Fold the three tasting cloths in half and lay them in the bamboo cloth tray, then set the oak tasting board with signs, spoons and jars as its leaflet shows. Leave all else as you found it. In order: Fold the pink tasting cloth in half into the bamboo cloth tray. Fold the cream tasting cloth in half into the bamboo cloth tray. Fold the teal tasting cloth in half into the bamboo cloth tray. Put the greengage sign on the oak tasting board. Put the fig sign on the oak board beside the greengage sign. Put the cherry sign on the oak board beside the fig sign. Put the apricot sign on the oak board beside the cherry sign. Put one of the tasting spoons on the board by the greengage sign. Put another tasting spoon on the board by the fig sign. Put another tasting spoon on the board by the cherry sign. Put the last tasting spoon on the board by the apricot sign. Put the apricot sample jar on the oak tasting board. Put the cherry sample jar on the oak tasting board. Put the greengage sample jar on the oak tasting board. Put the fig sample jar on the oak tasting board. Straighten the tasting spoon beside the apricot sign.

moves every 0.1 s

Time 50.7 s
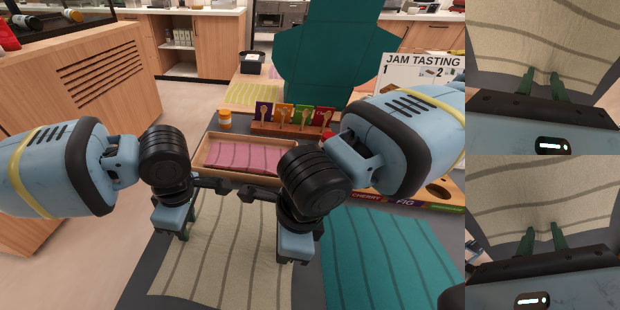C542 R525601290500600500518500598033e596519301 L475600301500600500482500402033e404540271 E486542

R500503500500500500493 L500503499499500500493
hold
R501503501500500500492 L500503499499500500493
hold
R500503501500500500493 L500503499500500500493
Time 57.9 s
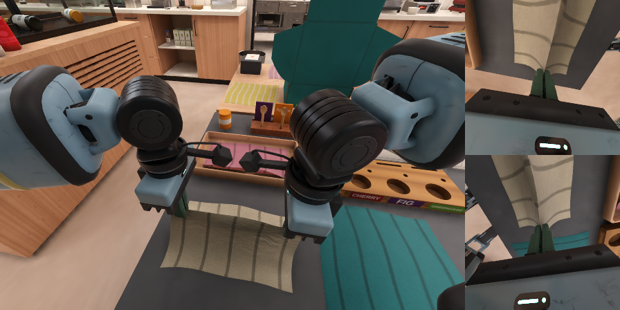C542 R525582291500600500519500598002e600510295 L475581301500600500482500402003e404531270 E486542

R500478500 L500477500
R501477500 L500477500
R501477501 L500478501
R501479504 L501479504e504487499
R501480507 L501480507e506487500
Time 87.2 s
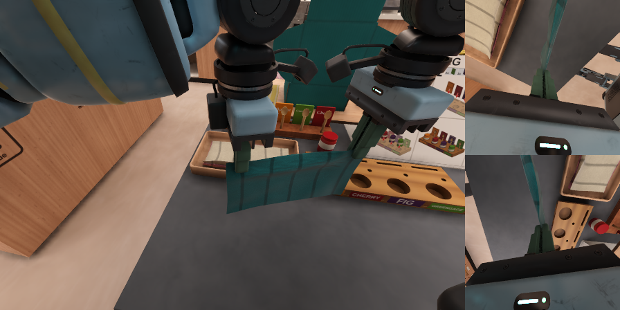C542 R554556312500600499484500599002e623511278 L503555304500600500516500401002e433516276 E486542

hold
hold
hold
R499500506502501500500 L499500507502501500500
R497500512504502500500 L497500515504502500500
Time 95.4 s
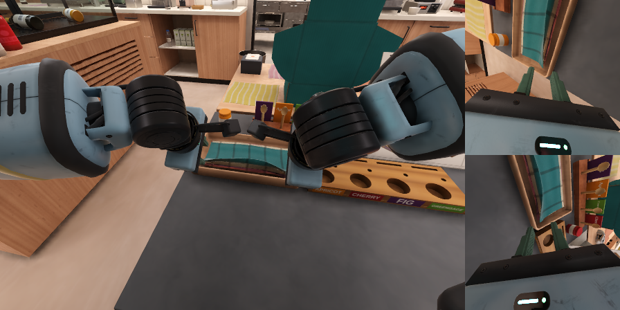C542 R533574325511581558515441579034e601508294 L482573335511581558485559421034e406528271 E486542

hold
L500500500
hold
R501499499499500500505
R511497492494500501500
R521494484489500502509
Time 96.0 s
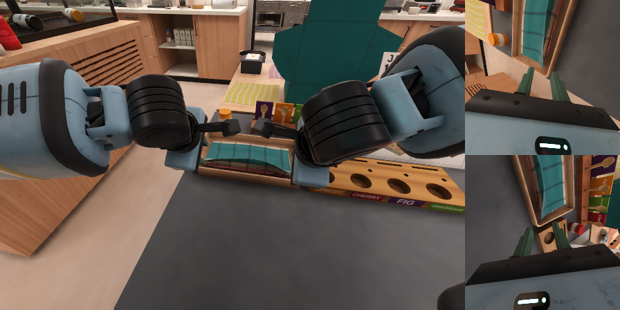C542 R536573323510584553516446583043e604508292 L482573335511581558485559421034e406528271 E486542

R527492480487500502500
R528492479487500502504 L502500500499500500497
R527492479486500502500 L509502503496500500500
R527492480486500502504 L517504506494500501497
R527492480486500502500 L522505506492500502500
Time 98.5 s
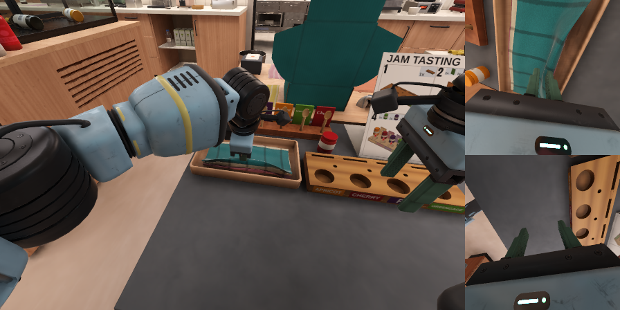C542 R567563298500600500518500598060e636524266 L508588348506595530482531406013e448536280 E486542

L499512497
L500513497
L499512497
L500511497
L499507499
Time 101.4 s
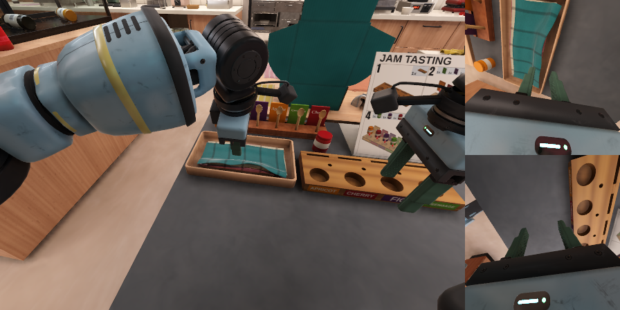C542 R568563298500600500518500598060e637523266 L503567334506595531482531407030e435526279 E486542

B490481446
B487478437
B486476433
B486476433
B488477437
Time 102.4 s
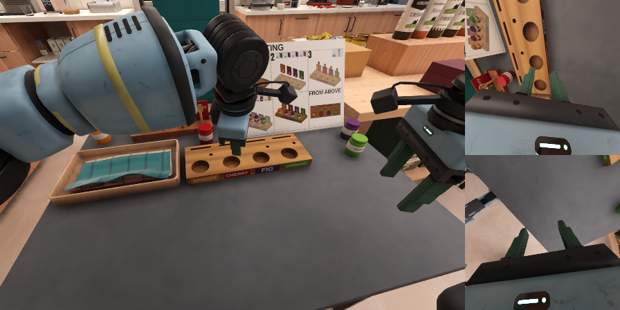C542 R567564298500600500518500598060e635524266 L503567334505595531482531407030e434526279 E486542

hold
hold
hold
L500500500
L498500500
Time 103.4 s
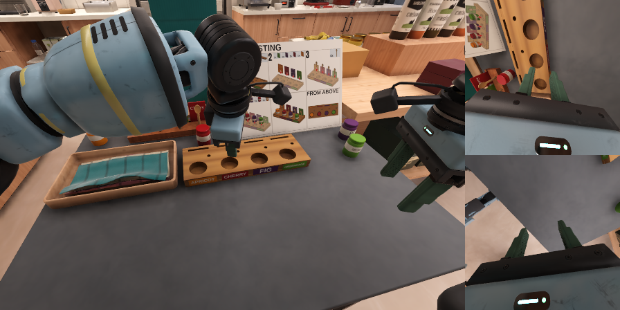C542 R567563298500600500518500598060e636524266 L500567333505595531484531406030e431526278 E486542

L488500494500498500500 B504498490
L487500493500498500500 B505497488
L486500493500497500500 B506497486
L484500492500497500500 B506497485
L482500491499497500500 B506496484
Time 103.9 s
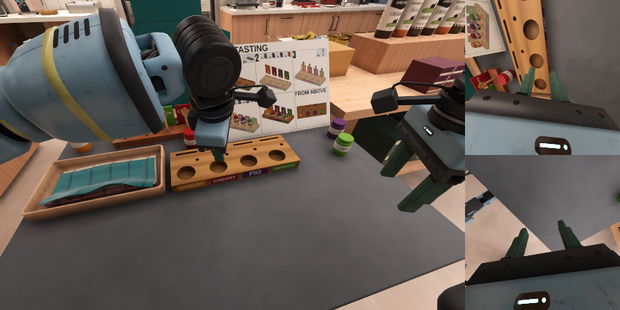C542 R567563298500600500518500598060e636524266 L493567329504595531489532406030e423527277 E486542

L481500490499497500500 B507496483
L482500489500496500500e481497493 B508496481
L480500489500496500500 B508496480
L478500487500496501500 B508495479
L478500486500496501500 B508495479
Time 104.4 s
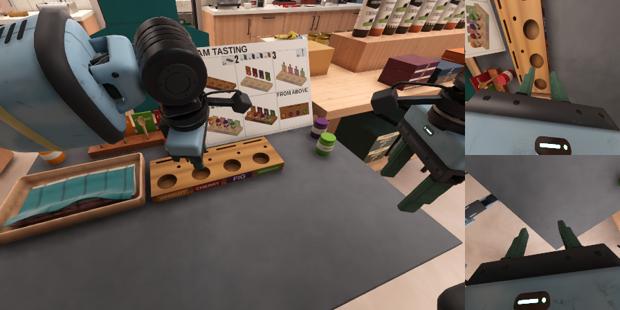C542 R567563298500600500518500598060e636524266 L482567323502595531495531405030e412526273 E486542

L478500486500496500500 B509495478
L477500485499495500500 B509495477
L476500484499495500500 B509494476
L477500483500495500500e478498487 B509494476
L478500482500495500500e478497486 B510494476
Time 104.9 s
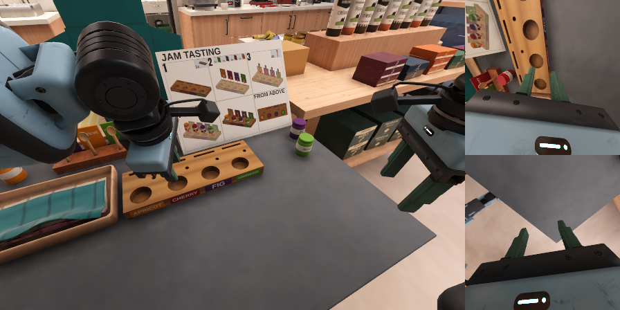C542 R567563298500600500518500598060e636524266 L469567315499595531503531405030e400526267 E486542

L477500482500495500500 B510495476
L477500482499496500500 B510495476
L477500481499496500500 B510494475
L478500481500495500500 B510494475
L479500481500495500500 B509494476
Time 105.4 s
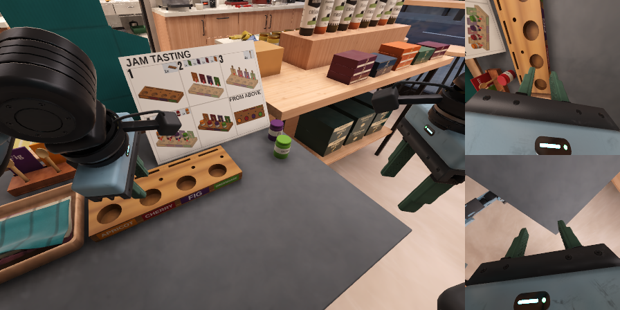C542 R567563298500600500518500598060e636524266 L457567305496595531512531406030e388527259 E486542

L479500481499495500500 B509495477
L480500481499496500500 B509495477
L481500481500496500500e484498482 B509495477
L482500482500496501500 B509495478
L483500482500496500500 B508495479
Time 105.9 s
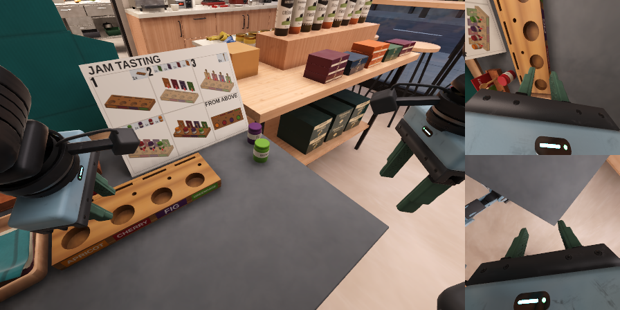C542 R567564298500600500518500598060e636524266 L446568295494595531519531407030e379527250 E486542

L484501482500496500500 B508495480
L485500483500496500500 B508496481
L486499484499496500500 B507496482
L487500485499497500500 B506496483
L489500485500497500500 B506496485
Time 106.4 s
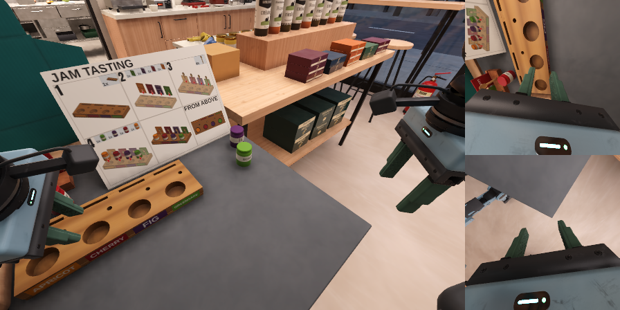C542 R567564298500600500518500598060e636524266 L438568285492595530526531408030e372528241 E486542

L490500487500497500500 B506497486
L490500489500497500500 B505497487
L492500490 B505498488
L493499490500498501500 B504498490
L494500492 B503498492
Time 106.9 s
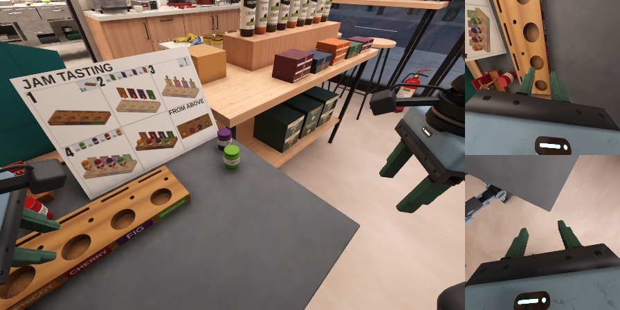C542 R567564298500600500518500598060e636524266 L433568279490595530530531410030e368529234 E486542

L495500494500499500500 B502498494
L497500495 B502499495
L498500497
L499500499500499500500 B501500499
hold
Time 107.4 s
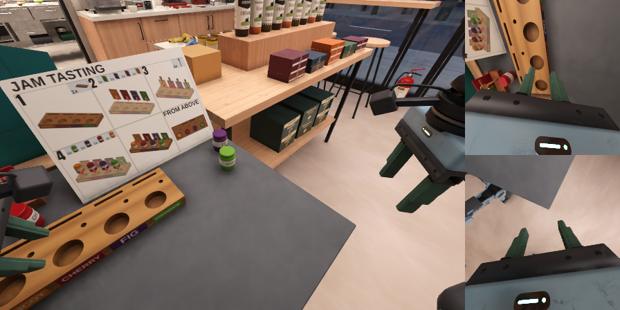C542 R567564298500600500518500598060e636524266 L432568277490595530531531410030e367529232 E486542

hold
L500500500
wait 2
E501500
E511499
E536498
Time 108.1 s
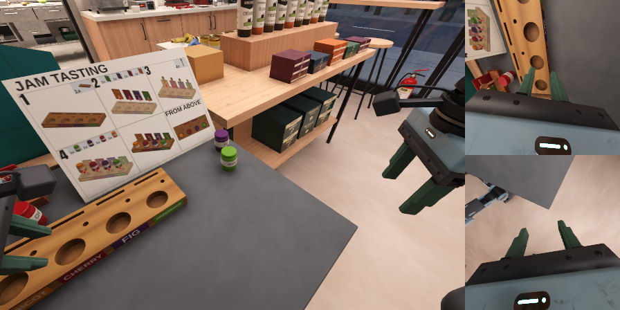C542 R569564296500600500520500598060e637524263 L433568279490595530529531410030e367529235 E487542

E569495
E602493
E625491
E635490
E629490
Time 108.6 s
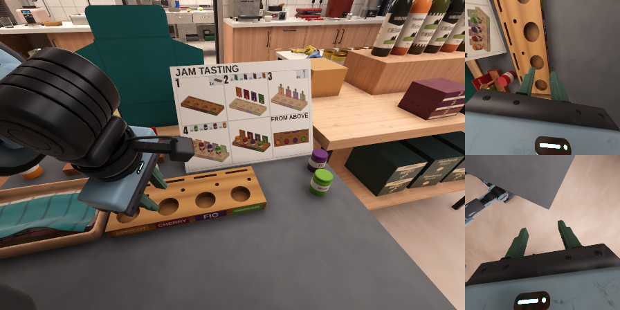C539 R595565247500600500571500571060e633525181 L471569306508595530475531408030e393530306 E520540

E610492
E578494
hold
hold
hold
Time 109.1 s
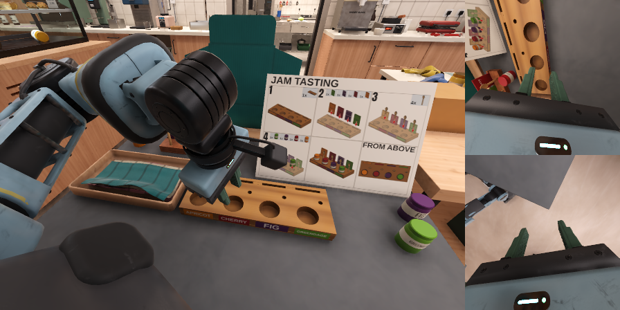C538 R596566213500600500590500543060e610525139 L499569311518595526446531422030e425531336 E540538

hold
hold
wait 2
L496499516497496501500
L492498531495493502497
L490498537493491503500
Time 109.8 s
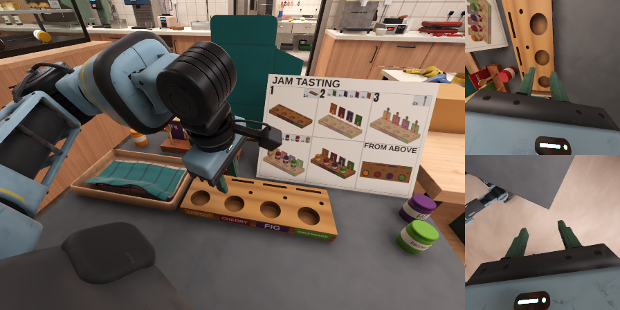C538 R596566213500600500590500543060e610525139 L497569319514597522451526417027e421532336 E540538

L491498537494491503500
L492498537494491503500
L491498537494491503497
L491498537494491503500
L491498537494491503500
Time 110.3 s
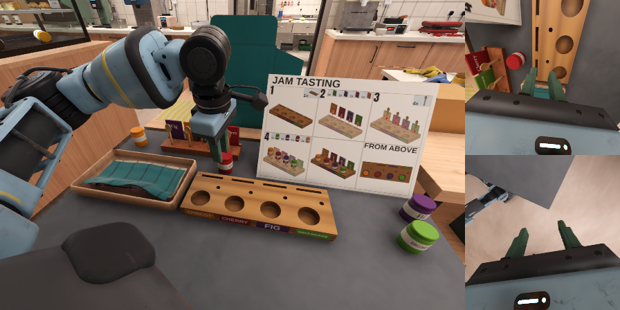C538 R596566213500600500590500543060e610525139 L493568339506599511465512407024e416535335 E540538

L491497536494491503500e500498500
Re499497500 L492497536494491503500e502496500
L492498536494491503500
L492500535495492502497
L493501534497495501500
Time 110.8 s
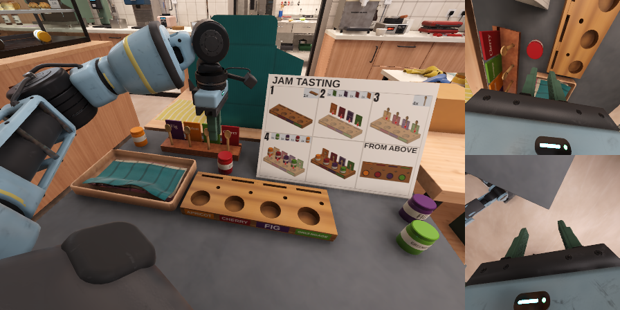C538 R596566213500600500590500543060e610525138 L488567359501600500479500402021e418534335 E540538

L494503533
L494504533
L495505532
L495505531
L495505531
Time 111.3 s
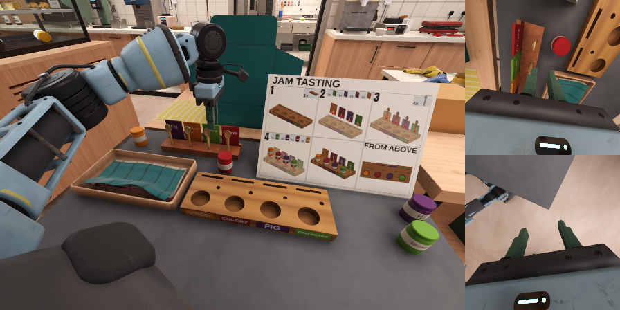C538 R596566213500600500590500543060e610525138 L485569377500600500480500402021e422535336 E540538

L495505532
L494506532
L494506531
L495505529
L498503518
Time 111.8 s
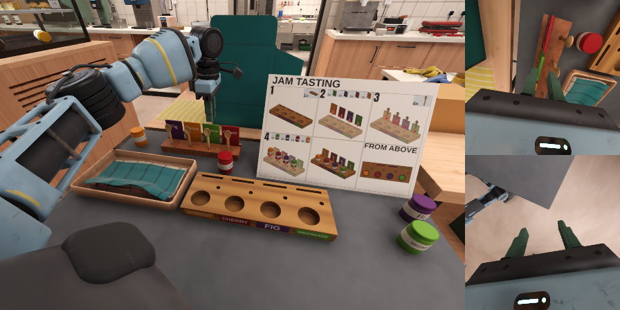C538 R596566213500600500590500543060e610525138 L482572393500600499480499402021e431535338 E540538

hold
hold
hold
hold
L499509500e495500499
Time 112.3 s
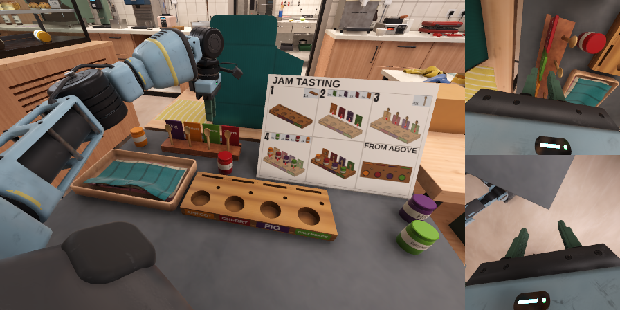C538 R596566213500600500590500543060e610525138 L483572393500600500480500402021e432535338 E540538

L498519499
L498521499
L500518499
L501516500
L500515500
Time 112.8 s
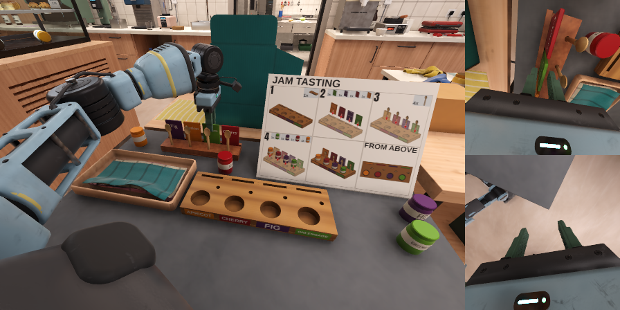C538 R596565213500600500590500543060e610525138 L482582393500600500480500402021e429538338 E540538

L499509500
hold
hold
L501499500500501500479
hold
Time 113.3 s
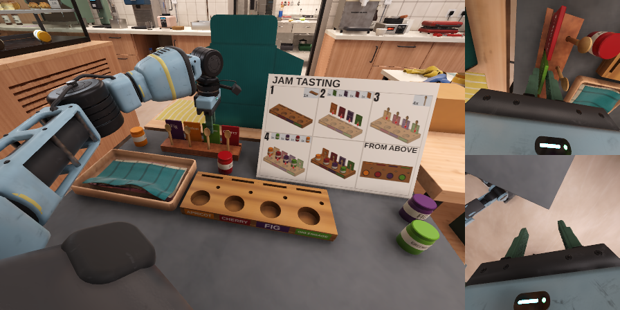C538 R596565213500600500590500543060e610525138 L482584393500600500479500402008e429539338 E540538

L500500500500500500500
hold
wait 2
L500494500
L500488500
L500485500
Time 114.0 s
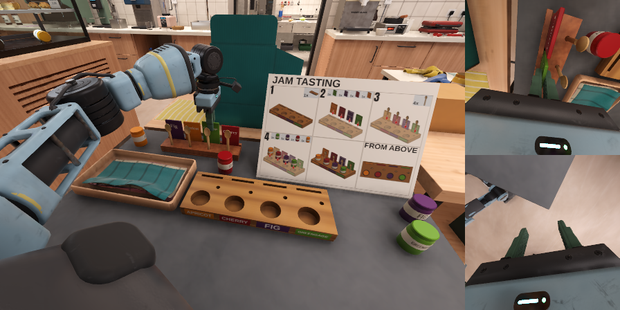C538 R596565213500600500590500543060e610525138 L482581393500600500480500402005e429538338 E540538

L500484500
L500474500
L501463500
L501457500
L500459499e510478498
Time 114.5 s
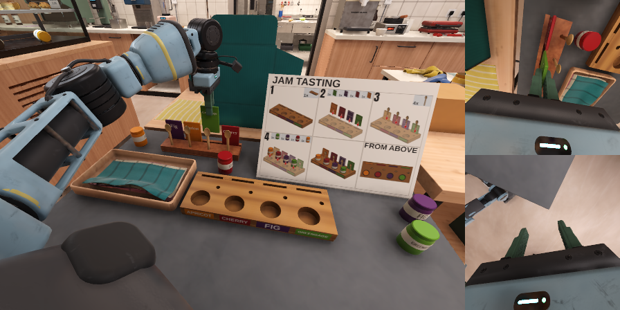C538 R596565213500600500590500543060e610525138 L482565393500600500480500402005e432532338 E540538

L500468493
L500478486
L501489478
L504496471e481496497
L505500468e480496496
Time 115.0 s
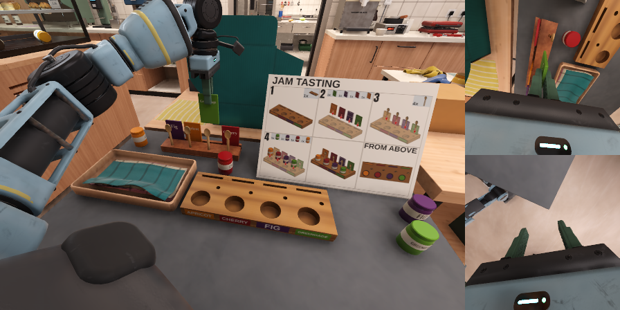C538 R596566213500600500590500543060e610525138 L483555384500600501479501402005e428527336 E540538

L505500467
L505500468
L504500470
L503500481
hold
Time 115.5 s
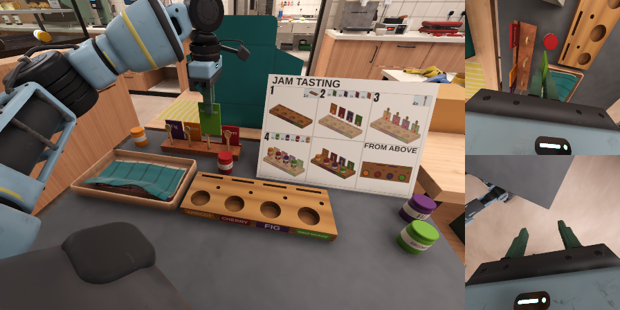C538 R596566213500600500590500543060e610525139 L485555368500600501480501402005e421528335 E540538

hold
hold
hold
L510502486
L520505472
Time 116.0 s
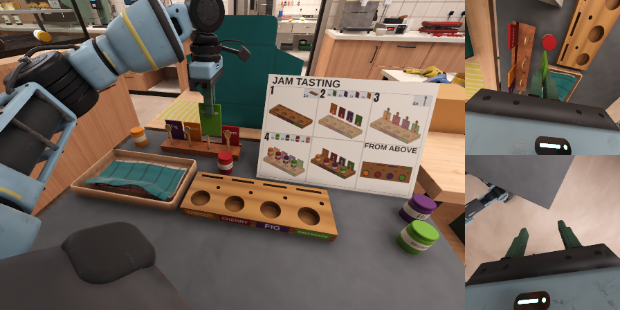C538 R596566213500600500590500543060e610525138 L486555366500600500480500402005e421528335 E540538

L524507466
L523507467e507498501
L524506470
L526506473
L530507478
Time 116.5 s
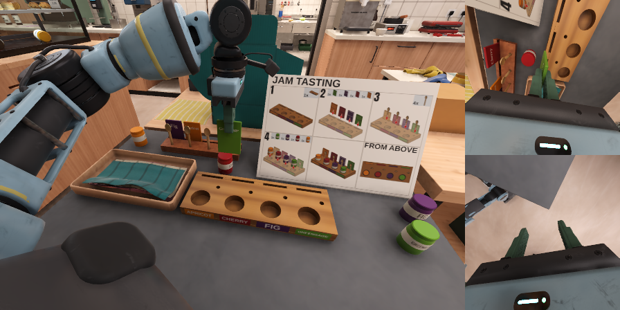C538 R596565213500600500590500543060e610525138 L500559349500600500480500402005e427527336 E540538

L534508483
L537508487500500500500
L538509489e535498501
L539508490e536496499
L539508490e534496497
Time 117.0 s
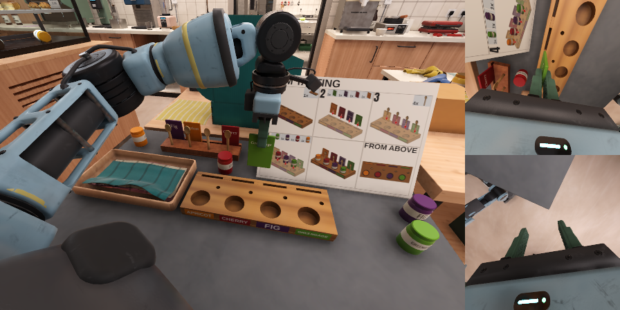C538 R596565213500600500590500543060e610525138 L519563342500600500480500402005e445527337 E540538

L539508490e536499496
L539508491
L539508491
L538510491
L535508491
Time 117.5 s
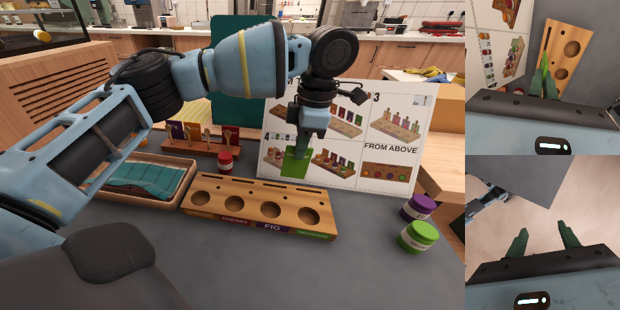C538 R596566213500600500590500543060e610525138 L540568337500600500480500402005e465528334 E540538

L529509492
L520510495
L513511497
L506512499
L501512500
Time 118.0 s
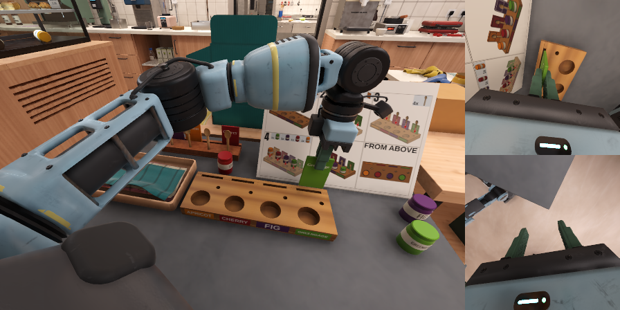C538 R596566213500600500590500543060e610525138 L551574334500600500479500402005e475531330 E540538

L499507500
hold
hold
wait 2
L500502500e499498500
L500505500e500498500
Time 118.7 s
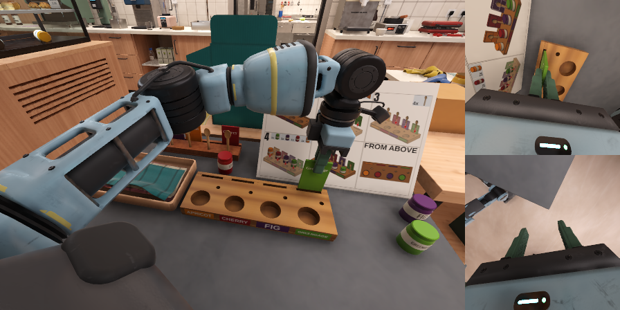C538 R596565213500600500590500543060e610525138 L550576334500600500479500402005e474531331 E540538

L500506500
L500506500
hold
hold
hold
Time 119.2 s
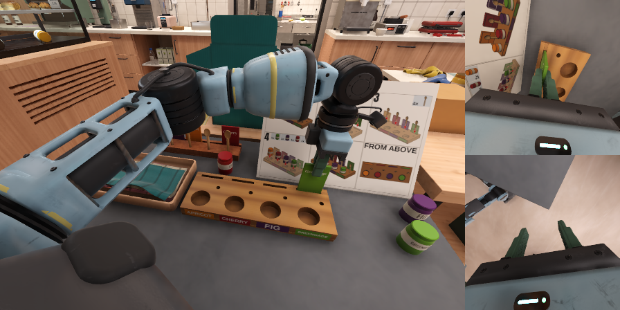C538 R596566213500600500590500543060e610525138 L551578334500600500480500402005e474532331 E540538

L500503500
L500507500
L500509500
L500508500
L500505500
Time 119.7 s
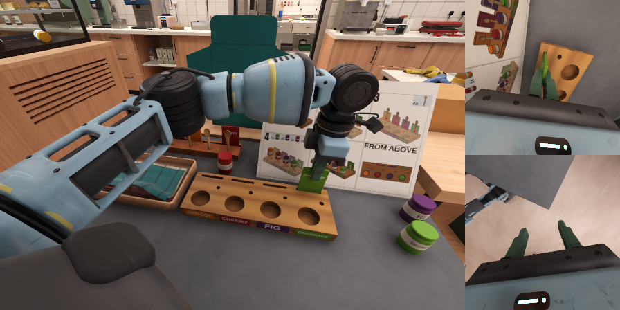C538 R596566213500600500590500543060e610525138 L551582334500600500480500402005e474534331 E540538

hold
hold
L500501500
L500503500
hold
hold
